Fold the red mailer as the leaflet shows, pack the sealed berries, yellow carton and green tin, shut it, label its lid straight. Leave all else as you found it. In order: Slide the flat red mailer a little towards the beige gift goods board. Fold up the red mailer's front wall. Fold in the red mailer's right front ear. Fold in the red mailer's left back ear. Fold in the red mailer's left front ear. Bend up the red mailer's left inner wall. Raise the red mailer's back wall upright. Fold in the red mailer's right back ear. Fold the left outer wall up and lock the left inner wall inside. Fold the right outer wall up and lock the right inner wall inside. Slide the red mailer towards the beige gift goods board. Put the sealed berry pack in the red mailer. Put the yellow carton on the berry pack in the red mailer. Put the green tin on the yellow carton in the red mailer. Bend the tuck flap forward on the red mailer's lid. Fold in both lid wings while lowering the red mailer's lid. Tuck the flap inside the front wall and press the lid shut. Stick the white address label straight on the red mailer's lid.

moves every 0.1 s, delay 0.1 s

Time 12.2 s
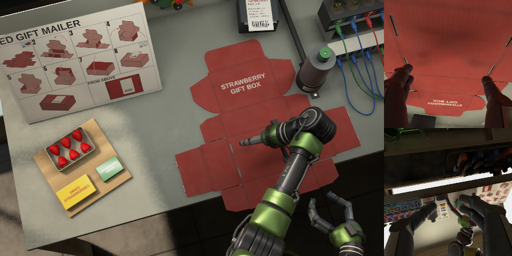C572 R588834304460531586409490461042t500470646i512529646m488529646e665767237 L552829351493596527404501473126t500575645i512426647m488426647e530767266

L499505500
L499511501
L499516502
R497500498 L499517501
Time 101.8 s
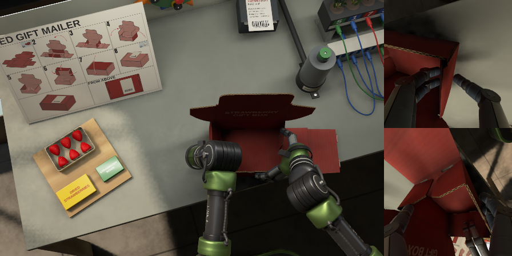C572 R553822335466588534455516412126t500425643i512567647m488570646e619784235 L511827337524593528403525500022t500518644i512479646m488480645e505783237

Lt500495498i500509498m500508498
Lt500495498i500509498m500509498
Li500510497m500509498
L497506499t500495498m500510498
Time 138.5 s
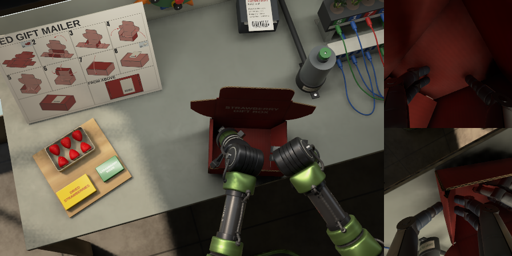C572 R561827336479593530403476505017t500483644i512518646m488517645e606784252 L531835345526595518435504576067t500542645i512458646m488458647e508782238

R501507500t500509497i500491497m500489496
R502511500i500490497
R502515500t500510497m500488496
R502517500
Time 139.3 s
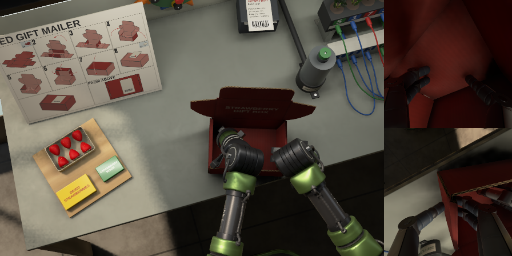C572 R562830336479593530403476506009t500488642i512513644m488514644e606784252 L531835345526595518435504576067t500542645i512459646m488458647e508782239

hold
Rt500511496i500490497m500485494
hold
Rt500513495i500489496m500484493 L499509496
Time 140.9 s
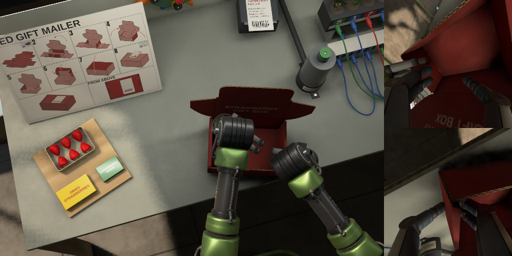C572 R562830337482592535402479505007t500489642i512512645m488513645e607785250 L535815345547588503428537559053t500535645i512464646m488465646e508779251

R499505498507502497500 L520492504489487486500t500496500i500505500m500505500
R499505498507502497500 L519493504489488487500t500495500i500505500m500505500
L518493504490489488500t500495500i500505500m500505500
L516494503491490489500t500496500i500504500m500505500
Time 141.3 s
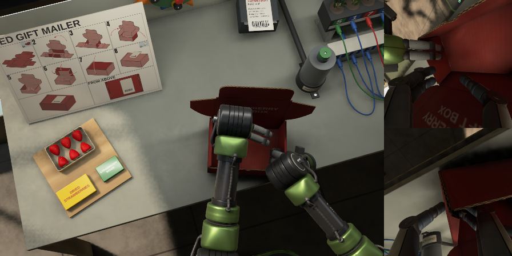C572 R562831337486589543402482506008t500488642i512512645m488513645e608785248 L542812347561580500428555542043t500530645i512469646m488471646e509776256

L516495503492490490500t500496500i500504500m500505500
L515496503493490490500t500496500i500504500m500505500
L516496503493490491500t500496500i500504500m500504500
L515496503493490491500t500496500i500504500m500504500
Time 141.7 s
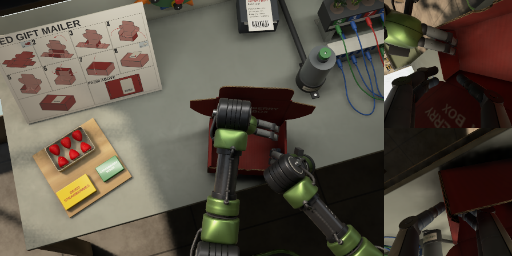C572 R562831337488588545402483506008t500488643i512512645m488513645e608785248 L547810348570572500431567528032t500524645i512474646m488477646e509775260

L516496503492490491500t500496500i500504500m500504500
L517496503491489489500t500496500i500504500m500504500
L523494504489486486500t500496500i500504500m500504500
L529494504488483485500i500504500
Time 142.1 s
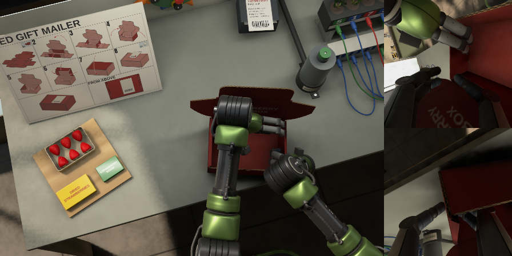C572 R562831337488588545402483506008t500488643i512512645m488513645e608785248 L553809349577564502436576514023t500520645i512479646m488481646e509774262

L529500503490486488500t500499500i500500501m500501500
R500503499t500505498i500497499 L525510501t500496499i500503499m500503499
L516517499t500500501i500503500m500501500
Rt500506498i500495499m500492498 L508521499500499499500t500497499i500503499m500502499
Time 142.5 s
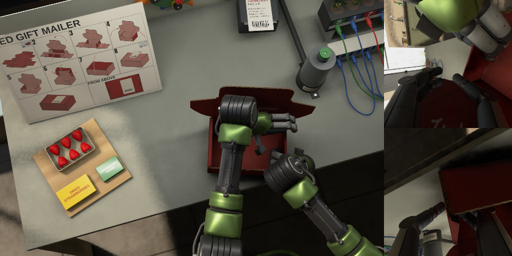C572 R562831336488588545402483506008t500488643i512512645m488513645e608785248 L562808350584554508446584495017t500517645i512481647m488484646e511773263

L502521499t500501501i500501501m500499501
L498520499t500501500
L497520499t500504501
L497522499t500509503
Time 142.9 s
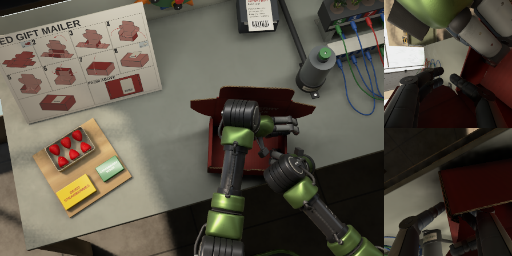C572 R562831336488588545402483506007t500488643i512512645m488513645e608785248 L564814350584553508447585495009t500510643i512484647m488484647e511773262

Rt500507498 L497523499t500514506
Rt500508498 L497523499t500520508
Rm500493498 L498525499t500524509
Rt500507498 L499527499t500531511
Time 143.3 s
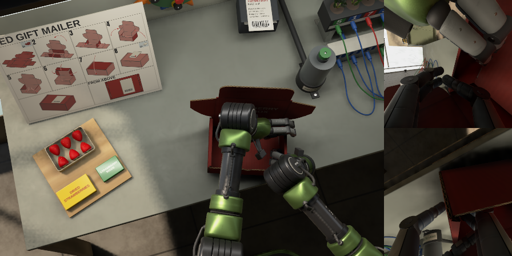C572 R562831336488588545402483506005t500489643i512511645m488512645e608785248 L563818350585553509448585495000t500497637i512484647m488484647e511773262

Rm500492497 L500525499t500535513
Rt500505498i500497499m500494497 Lt500540515
Rt500502499i500499499m500498499 L501519497t500545516
Rt500499500i500501500m500501500 Lt500551517
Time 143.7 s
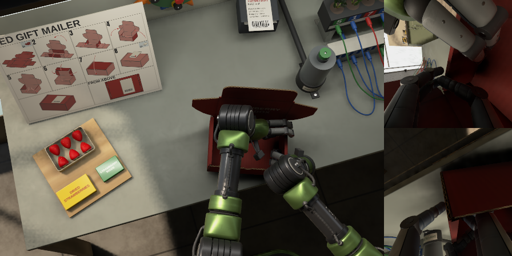C572 R562831336488588545402484506005t500489643i512511645m488511646e608785248 L562821351585552509448585496000t500491632i512484647m488484647e510773262

Rt500498500i500502500m500503500 Lt500553517
Rt500498500i500504500m500504500
hold
hold
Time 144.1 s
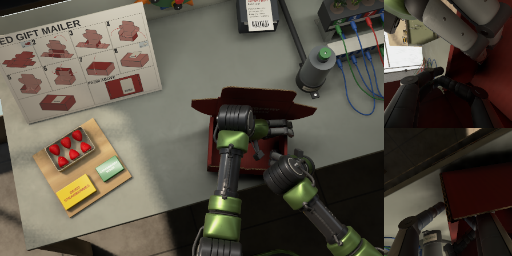C572 R562831336488588545402483506010t500486643i512513645m488514646e608785248 L562821351585552510448585496000t500492632i512484647m488484647e510773262

Rt500499499
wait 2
Rt500500501i500501500m500502500
Rt500498502i500502501
Rt500497502i500503501m500502500
Rt500497502m500502501
Rt500497501i500502501
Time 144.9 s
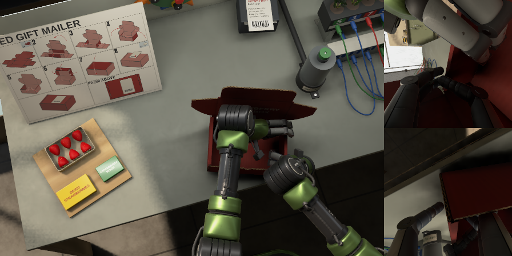C572 R562831336487588545402483506019t500482645i512518646m488518646e608785248 L562821351585552510448586496000t500492633i512484647m488484647e510773262

hold
hold
R502502503
hold
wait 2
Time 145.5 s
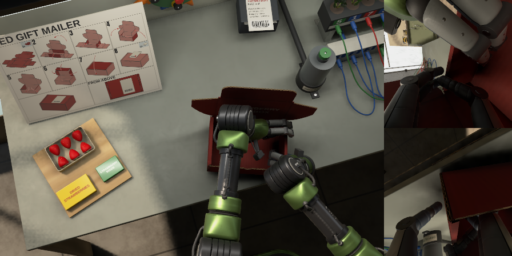C572 R562832336487588545402483506022t500480645i512519647m488519647e608785248 L562821351585552510448586496000t500492633i512484647m488484647e510773262

hold
Rt500504500i500495500m500494500 L504501498498502501500
L505484498498503501500
Rt500504500i500495500m500494500 L503469499498503501500
Rt500504500i500495500m500494500 L498462499t500547510
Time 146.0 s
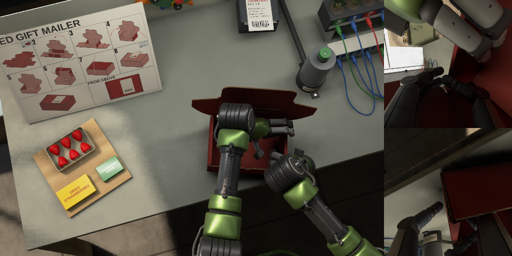C572 R562832336487589545402483506016t500483645i512516647m488515647e608785248 L562818351585552508448585496001t500501639i512484647m488484647e510773263

Rt500504500i500495500m500494500 L487463498t500538506
Rt500504500i500495500m500499499 L475466498t500525502
R499499498501497500500t500504500i500500499m500500499 L463470497t500499500
R498499498501495500500t500507497i500495498m500492497 L455475497500501500500t500477498
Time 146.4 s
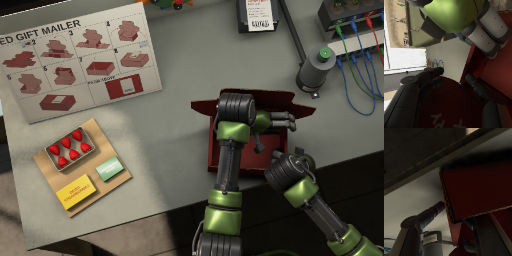C572 R562832337487589544402483506008t500487646i512511647m488512648e608785248 L560806351585553506447585496046t500546650i512484647m488484647e510773264

R497500498500492500500t500514493i500489495m500485494 L445482497t500474497
R497500499500492500500t500519489i500483492m500480491 L441488497t500480496
R497500499500491500500t500518490m500482492 L454493498
R496500499500491500500 L473497498
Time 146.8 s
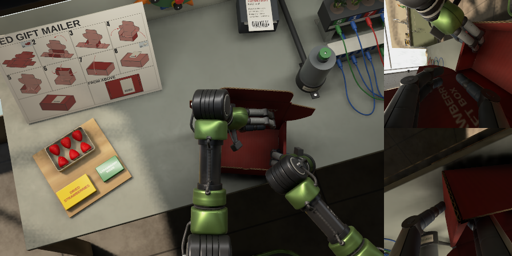C572 R561832337483589544402483498004t500489644i512510646m488510646e610785247 L541799351585553506447585496020t500520646i512484647m488484647e502773264

R496500498500491500500m500483493
R497500498500491500500i500484493 Lt500499500
R497500498500492500500
R496500499500491500500
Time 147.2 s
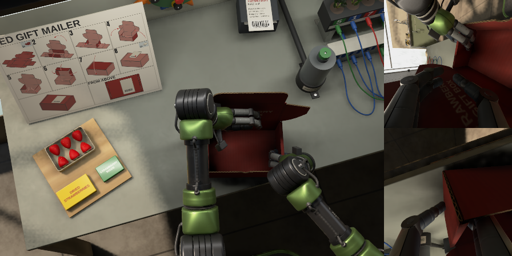C572 R560832336480589542402483489004t500489644i512510646m488510646e610785246 L536799351585553506447585496017t500518645i512484647m488484647e502773264

R495500499500491500500
R494500499500491500500
R495500499500491500500
R495499499501492500500
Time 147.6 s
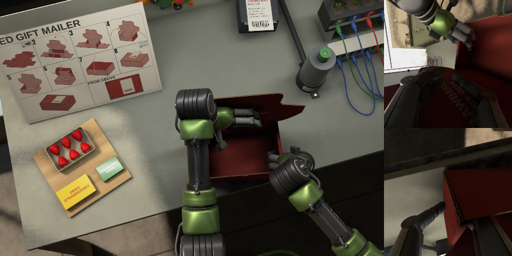C572 R558832336476589539404483479004t500489644i512510646m488509646e611785245 L536799351585553506447585496017t500517646i512484647m488484647e502773264

hold
hold
R499500499500499500500
R499500499500499500500
